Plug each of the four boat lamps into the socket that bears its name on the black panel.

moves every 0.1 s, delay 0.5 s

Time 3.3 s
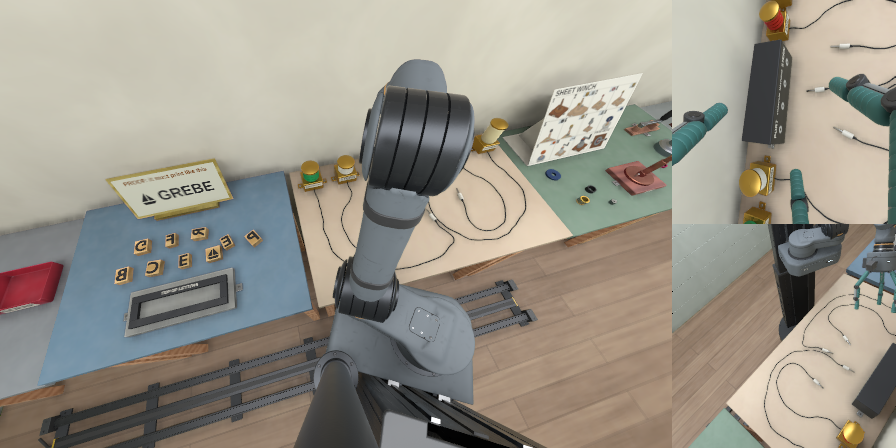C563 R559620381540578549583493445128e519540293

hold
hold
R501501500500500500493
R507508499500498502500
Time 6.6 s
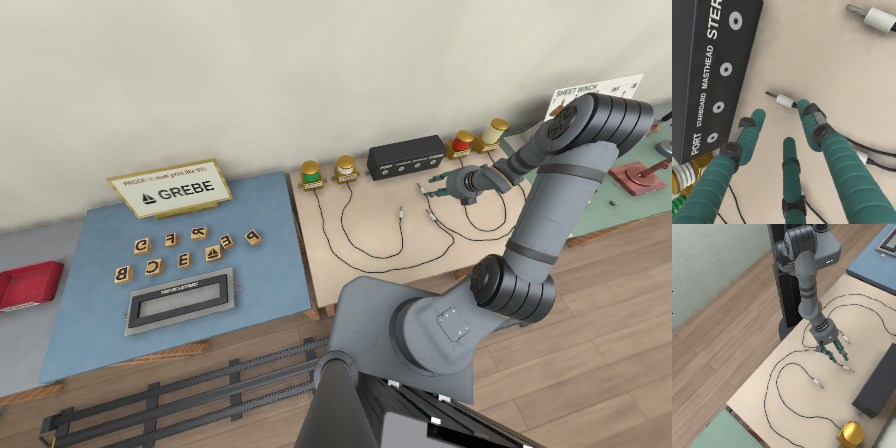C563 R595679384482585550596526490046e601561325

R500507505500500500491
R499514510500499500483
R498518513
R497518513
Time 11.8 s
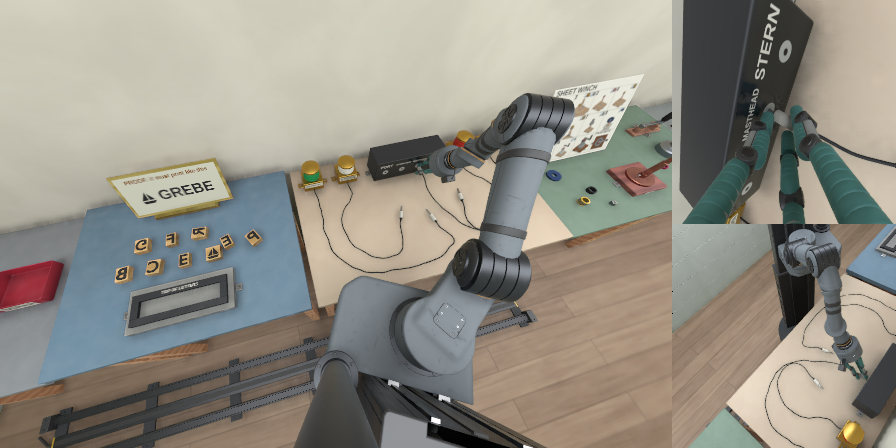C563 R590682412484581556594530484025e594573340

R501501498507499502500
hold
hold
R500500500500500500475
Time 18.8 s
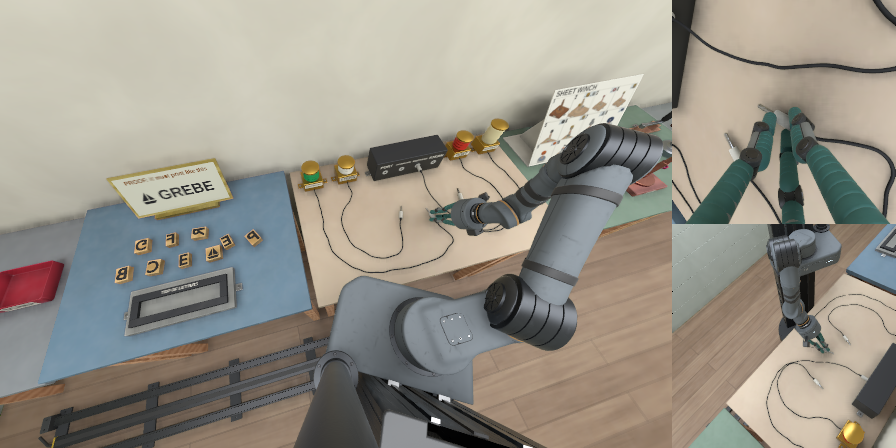C563 R598690361476586544597525503019e612570319

R476501540501508499500
R478504537501507499500
R479505532501506500500
R485507524
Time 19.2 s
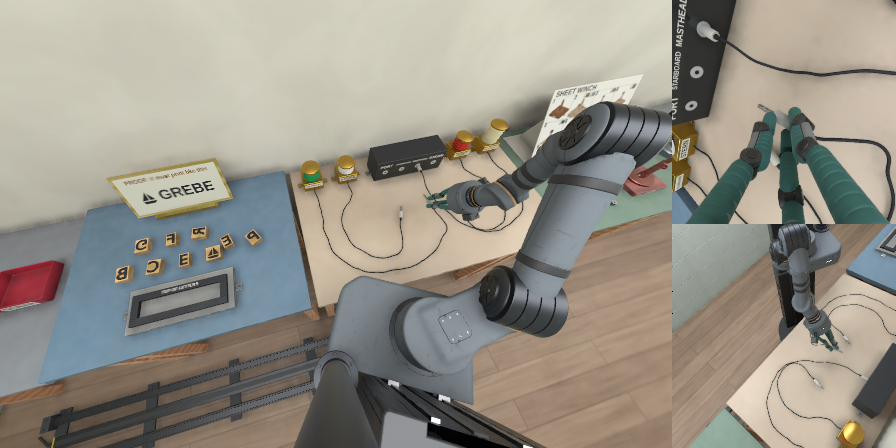C563 R590679373480586546597525494019e599560321

R490507516
R496504507
hold
hold
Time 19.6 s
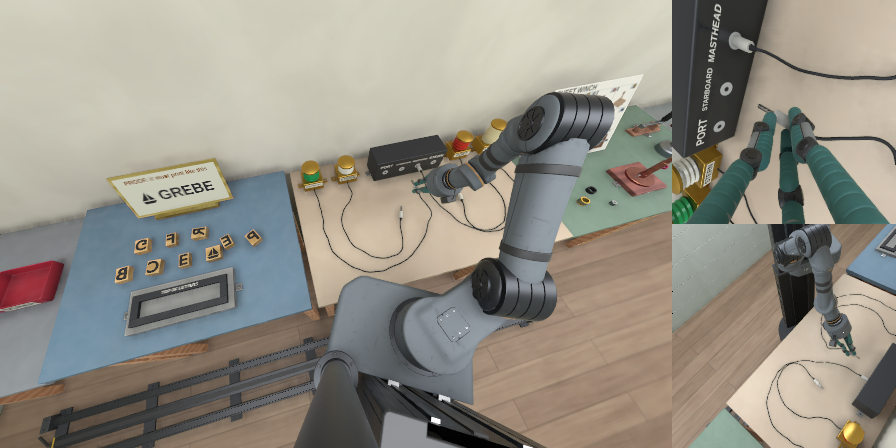C563 R580680387485586548596525485019e590562328

hold
hold
R498499509500501500500
R495499517
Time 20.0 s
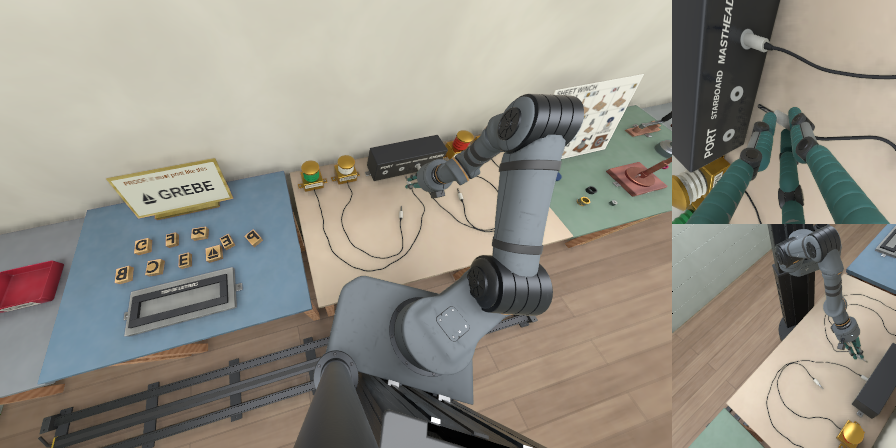C563 R576682393485586549595526483019e586566333

R494500521
R494500520
R496500516
R497499512
R498499507
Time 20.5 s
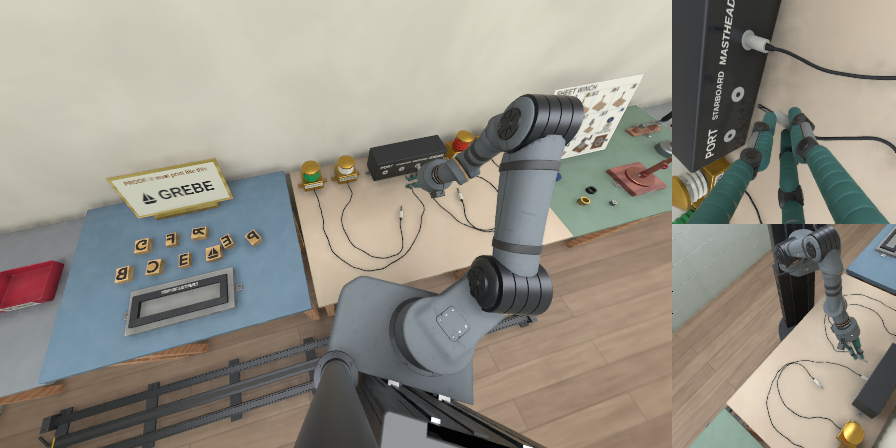C563 R576682395486586549595526483019e585566334

hold
hold
hold
R499500505
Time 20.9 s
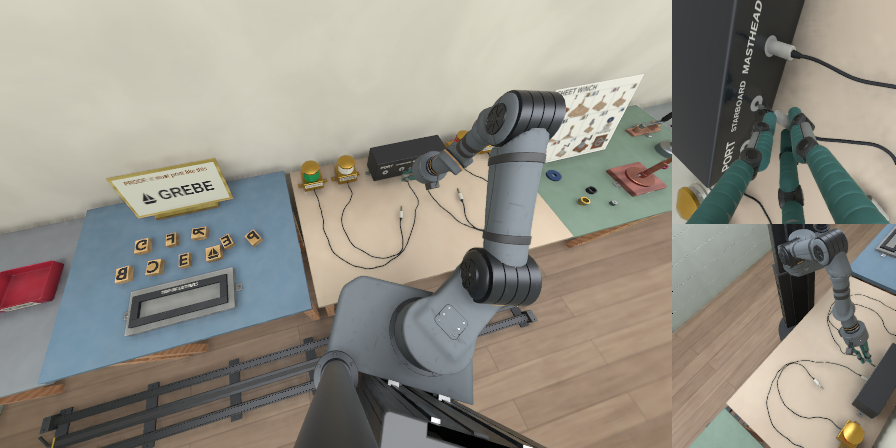C563 R573682403486586549595526482019e582567338

R498500510
R498500508
hold
hold
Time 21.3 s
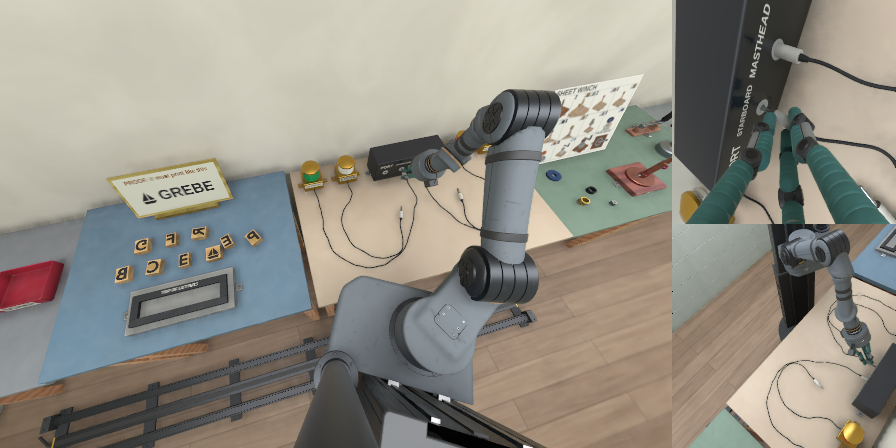C563 R573682404486586549595526482019e582568339

hold
R500500501500500500510
R500500501500500500506
hold
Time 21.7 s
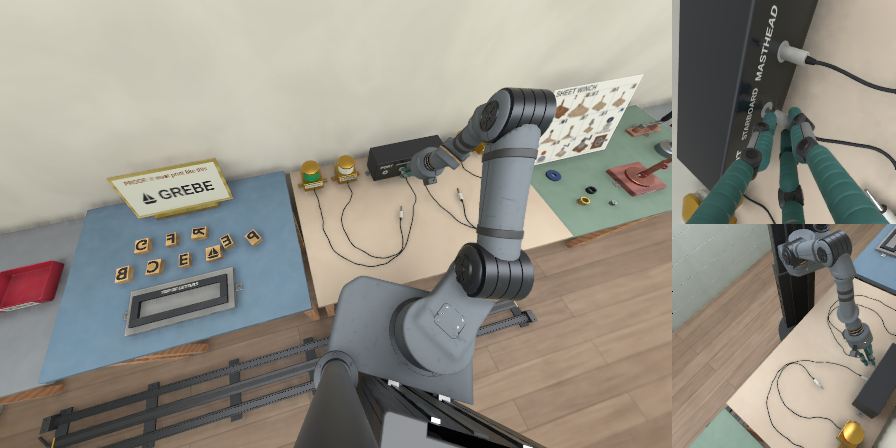C563 R572682407486586549595525482019e581568341

hold
R500500498503500501500
R500501495508500503500
R503502493513500504500
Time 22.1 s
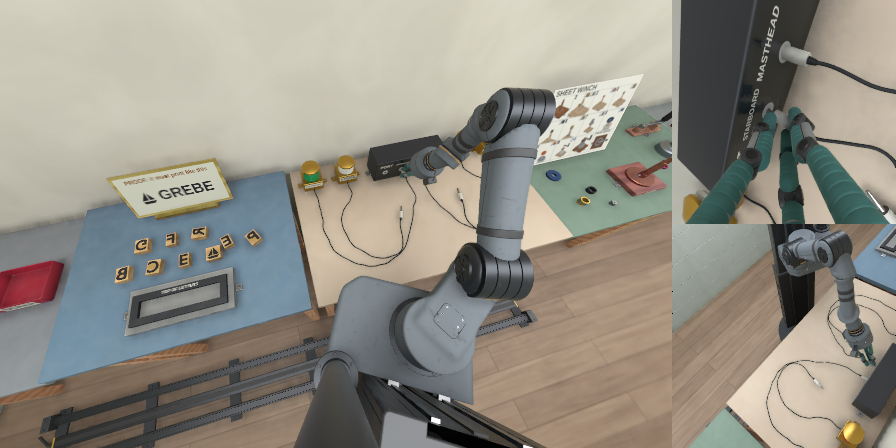C563 R572682407486586549595525483022e581568341

R504502492515501504500
R503502493515501504500e511520486
R502502495515500504500e511523490
R502501495514500503500
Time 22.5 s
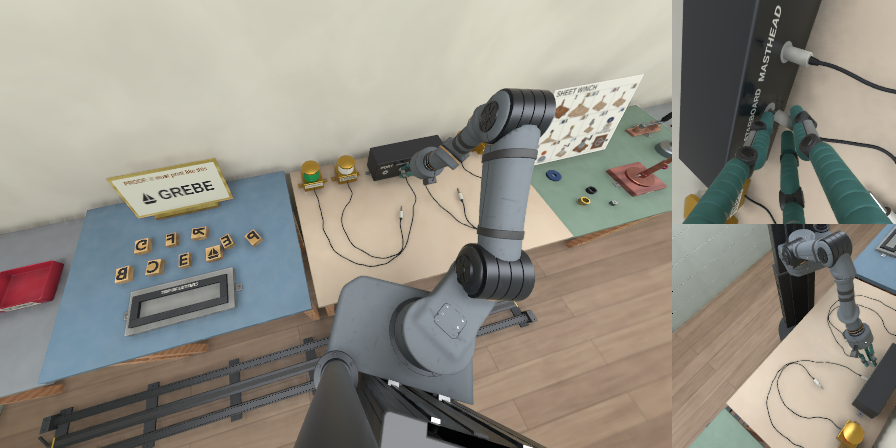C563 R572682407485584552595527484025e583570338

R501500497508500502500
hold
hold
R500500500500500500475
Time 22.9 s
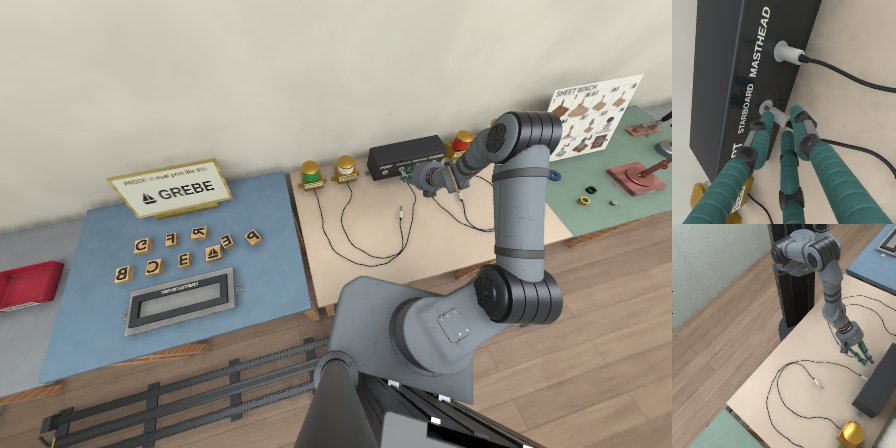C563 R573683404481570569593536490025e588578332

R500500500
hold
hold
hold
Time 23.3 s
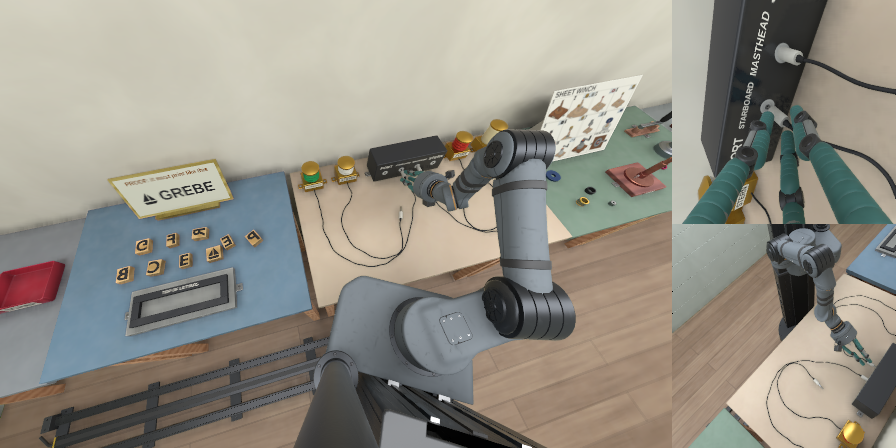C563 R573684403479562576592539493025e589582332

hold
R500500501
R499500505
R498500509
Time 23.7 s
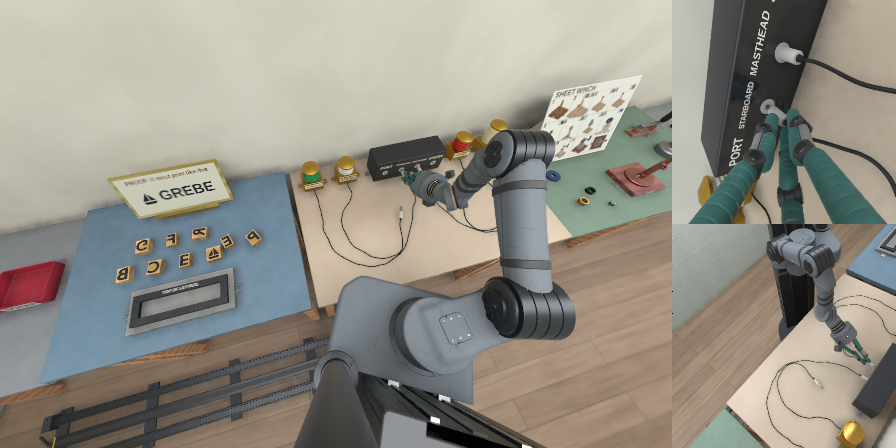C563 R573684403479562576592539493011e588582332

R497500513
R496500516
R495500519
R495501519
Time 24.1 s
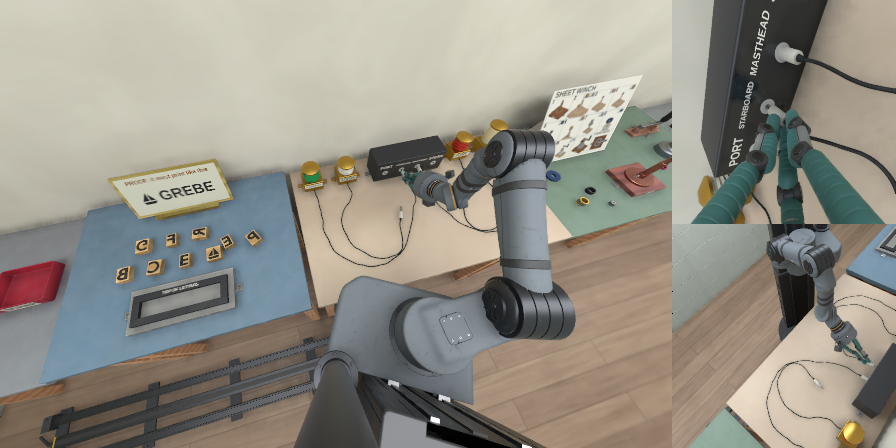C563 R573684403479562576592539493010e588582332

R497500514
hold
hold
R498500509
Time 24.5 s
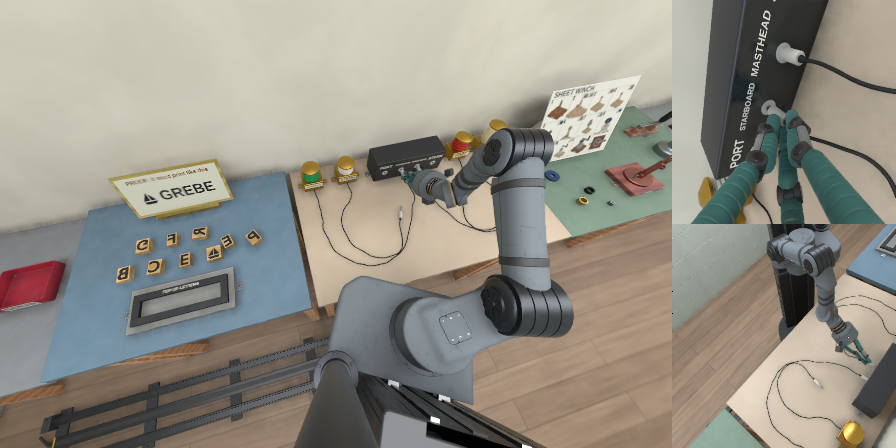C563 R573683406479563575592539493010e588582334

R499501505
R500501502
R500501499
hold
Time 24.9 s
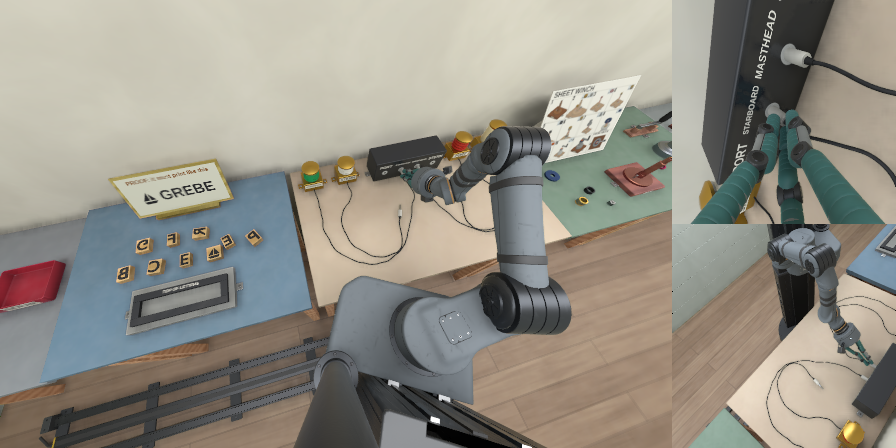C563 R572684407479563574592539493010e587582335

R500501499
hold
hold
R501501499500500500510
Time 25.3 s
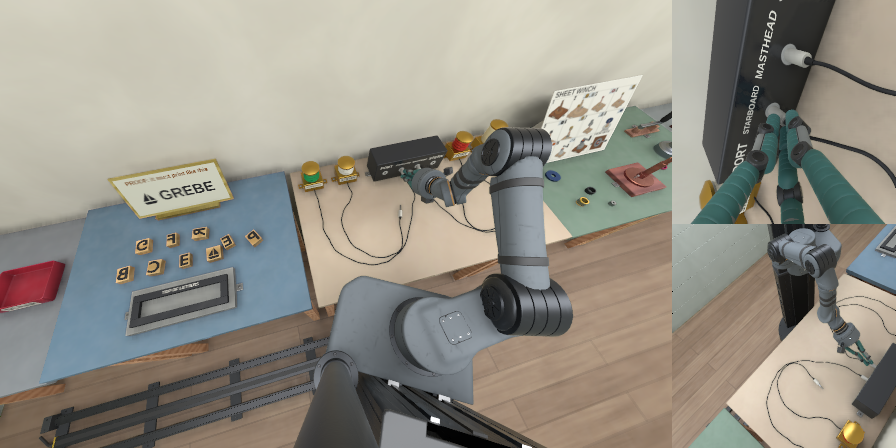C563 R572684406479562576592539493010e588582333

hold
hold
hold
hold
hold
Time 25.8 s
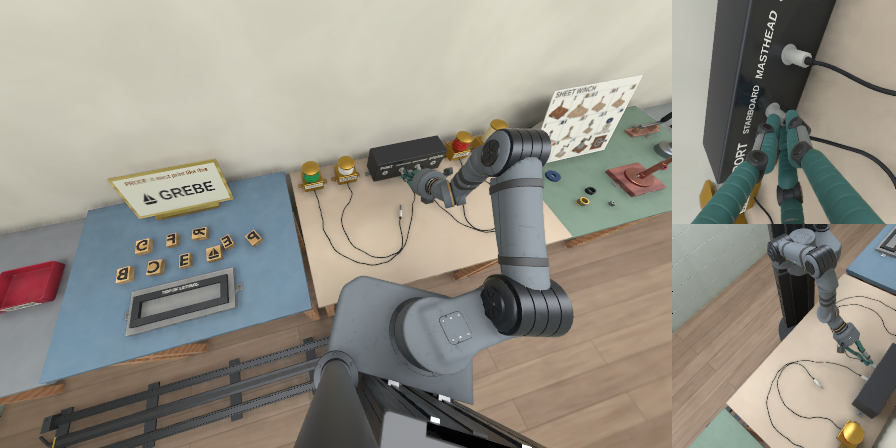C563 R572684406479562576592539494010e588582333

R501492494497500499505
R502485487493500498512
R500482476490503498500
R497485465488507498511
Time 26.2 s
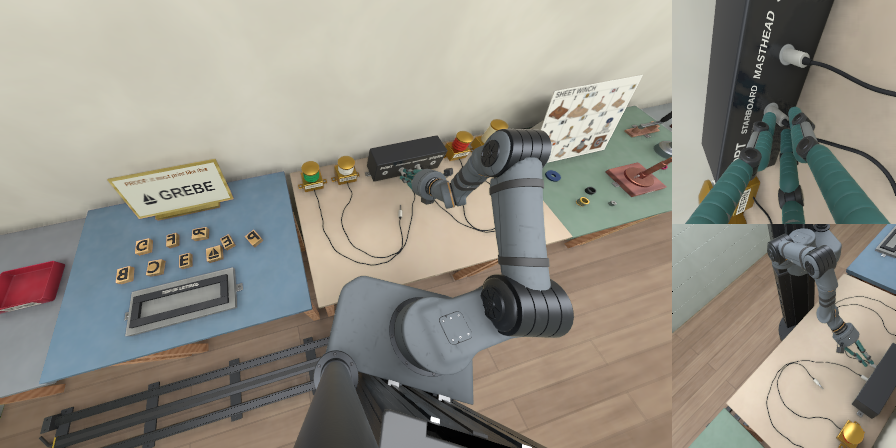C563 R573684406479562576592539493020e588582333

R492495458489511499500
R489505454490514499505
R489510453490514499500
R489511453490514499505
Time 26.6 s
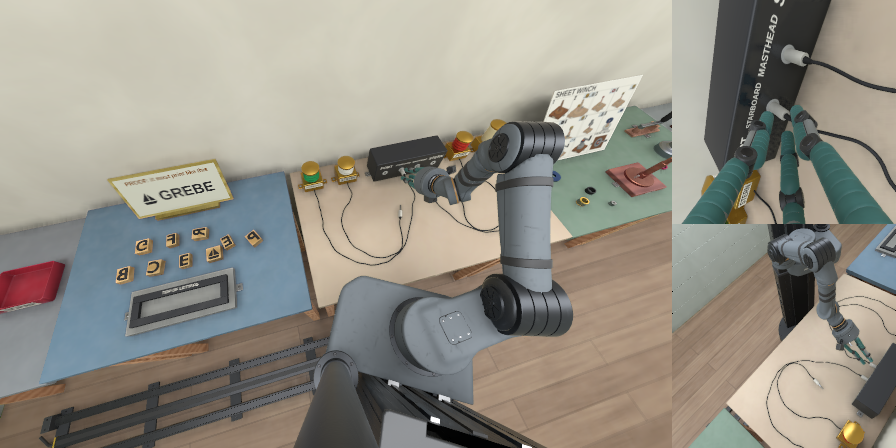C563 R573680401481567572592537490030e587577331

R490510455491515499500e470495487
R490509457492514499500e471496483
R492507466493510499500e479497484
R494505478495507499500e486499488
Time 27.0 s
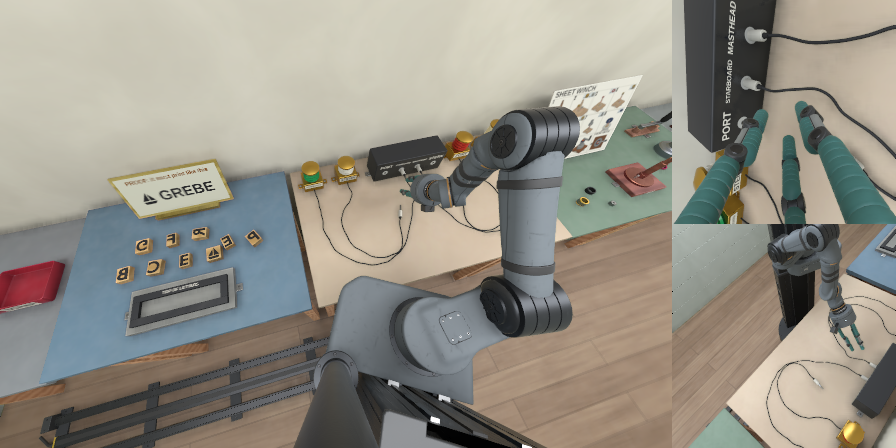C563 R570678382494578562589532469041e579565324

R497503489497504500500e493499496
R499502496e498499500
hold
hold
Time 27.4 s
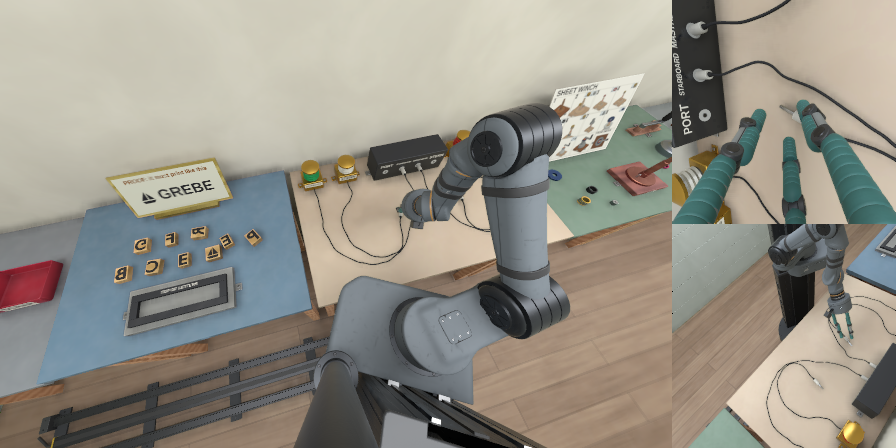C563 R566681363506585552581527448045e566560318

R499507503500499500492
R499514507500498500484
R500517508
R500517508501499501500
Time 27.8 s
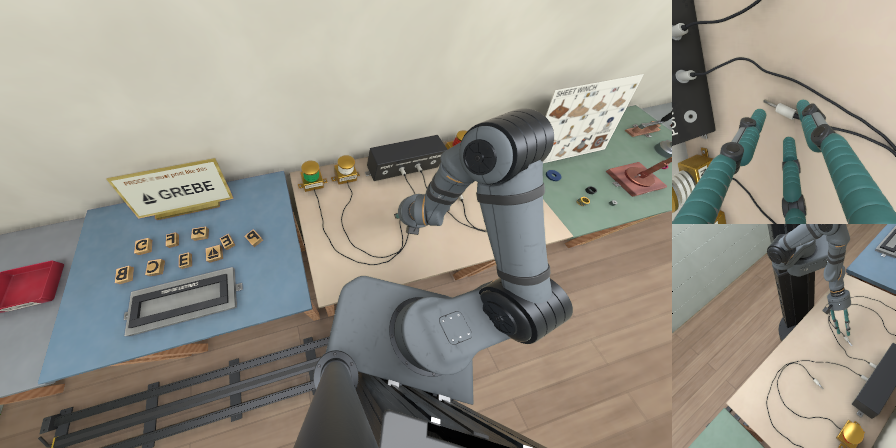C563 R565683359508587549578524443045e562561314

R500514507
R500510505500499500471
R500505503
R500502501
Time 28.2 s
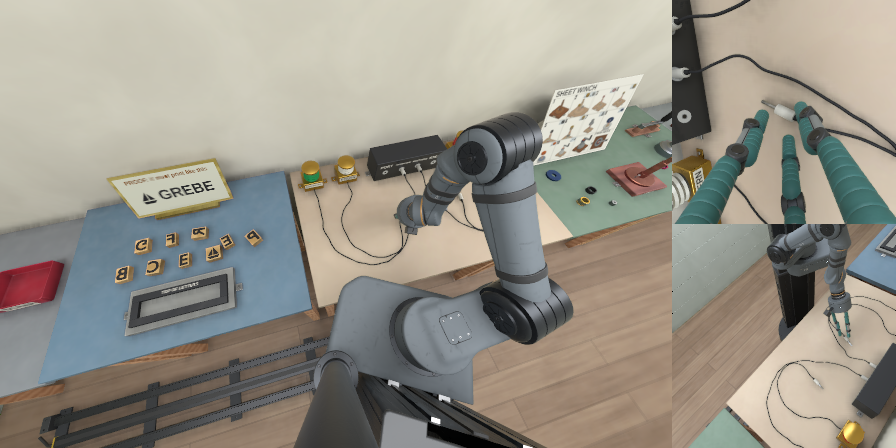C563 R564688361508587549579524444030e562566318

R500501500
hold
hold
R504493503500499500500
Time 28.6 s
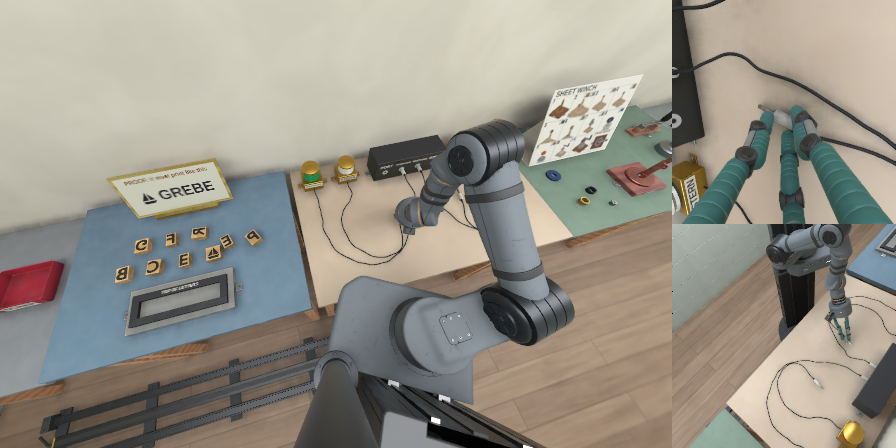C563 R564692364507587549580525445022e562570321

R509484507500497500500
R515474511500496501500
R520468516500494501500
R526471522500492500500e536480487
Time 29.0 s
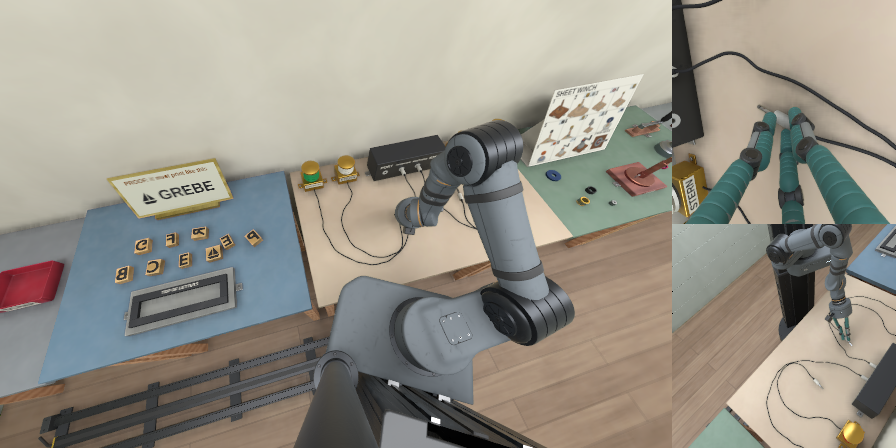C563 R564693364507587550580525445019e562571321

R530480526500491500500e537492488
R532490526500491501500e535501496
R532497525501492501500e531506506
R531502525501492500500e527506516
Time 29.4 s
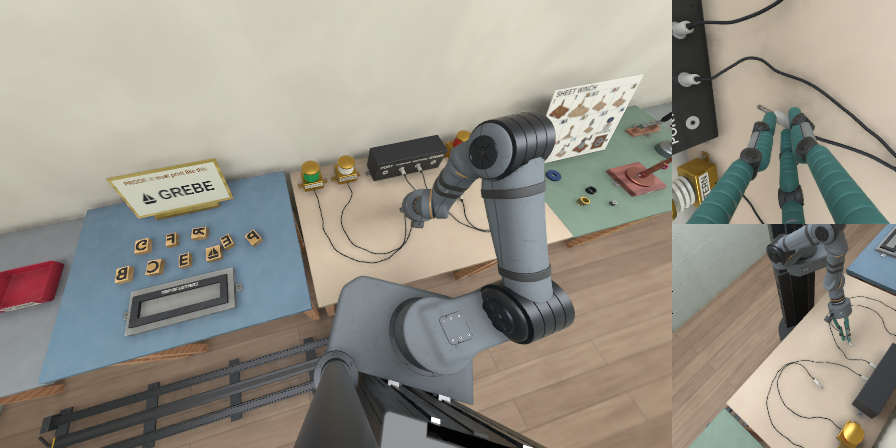C563 R569684368504587550583525450019e568565319

R531503524501491500500e527505524
R530503525501491500500
R533503526500491500500
R533504526500491500500
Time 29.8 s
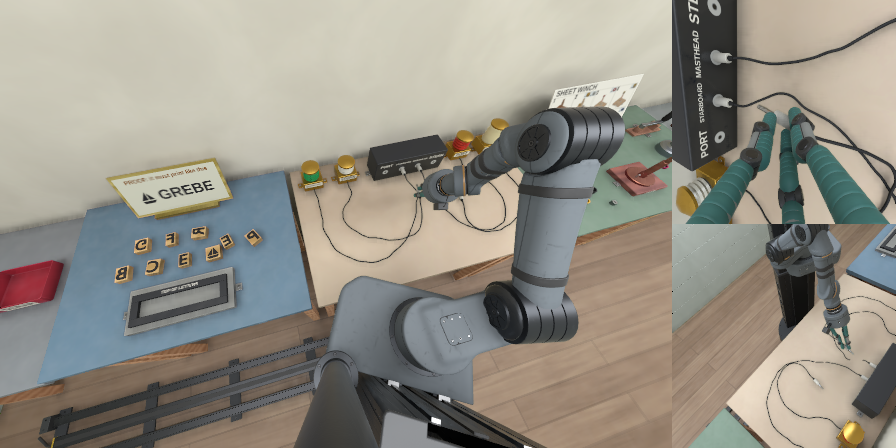C563 R584676380496587550589526462019e587560317

R532506524500493500500
R530508522500496499500
R523508517
R515507513
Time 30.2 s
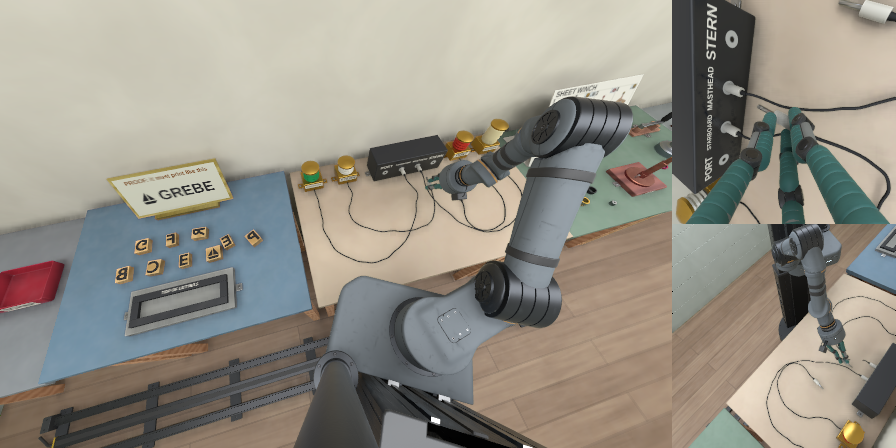C563 R598678392489586549593526475019e598563329

R508504507
hold
hold
hold
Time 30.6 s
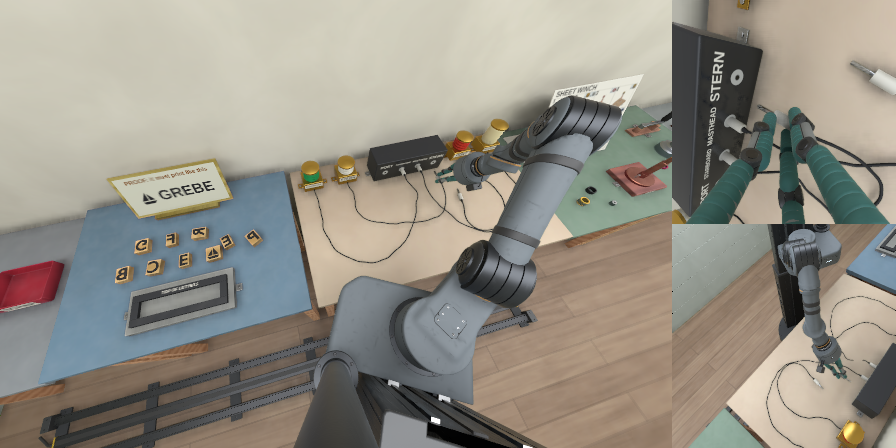C563 R610682401486587548595526482019e605570336

R498500506
R497500513
R496500517
R496500518
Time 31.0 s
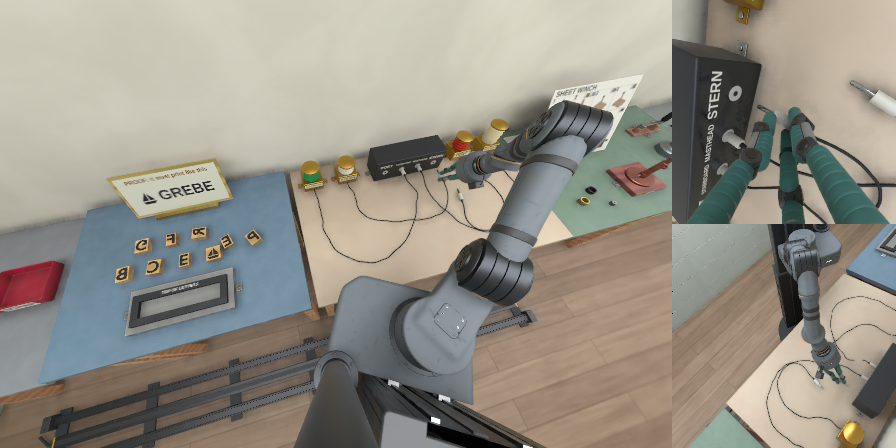C563 R612683403486586548595525482019e606572337

R497500515
R497500512
R498499510501500500500
R498499508
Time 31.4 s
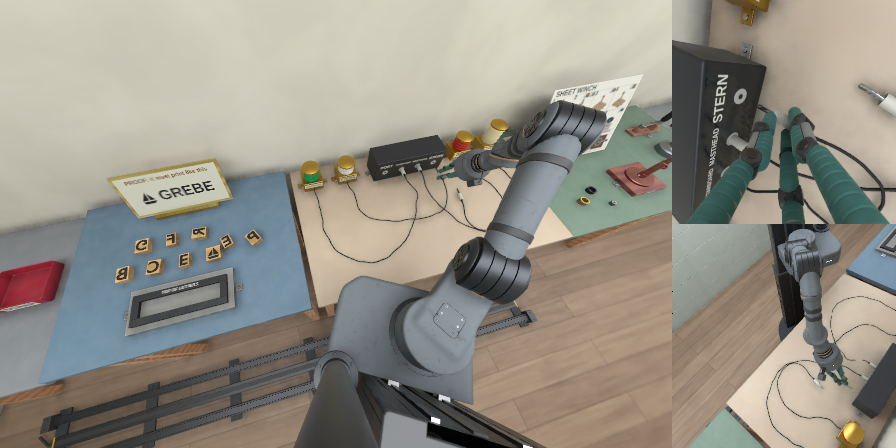C563 R611683407486586548595525482019e605573338

R498499507
hold
hold
R500498503
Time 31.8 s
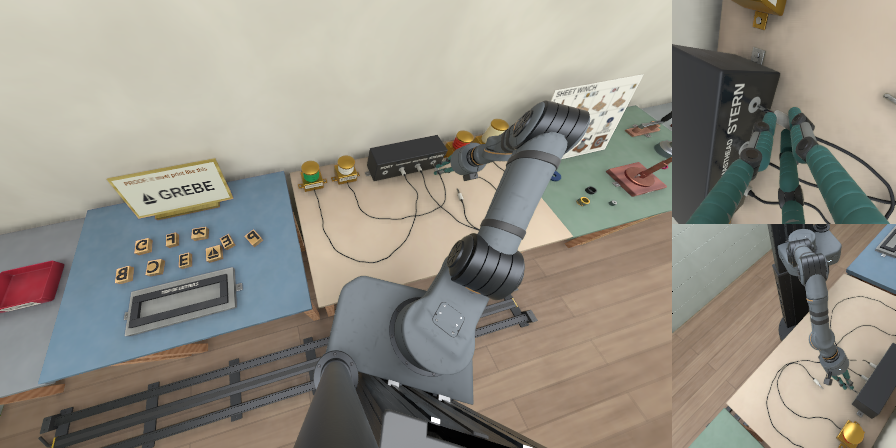C563 R610683413486586549595525482019e602576342

R501497500
R500497503
R499499505
R499500505
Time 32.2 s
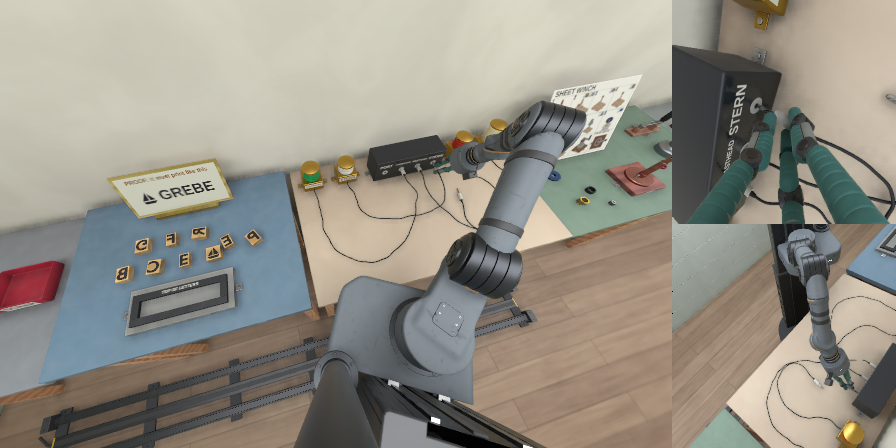C563 R609683414486587548595525482019e602576343

hold
hold
hold
R499500505
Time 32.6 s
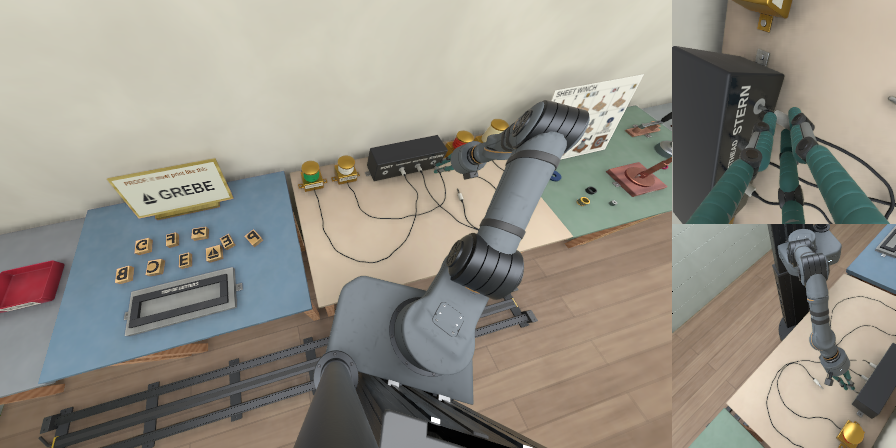C563 R609682415486586549595526482019e602576342

R498500510
R498500508
hold
R500500501
hold
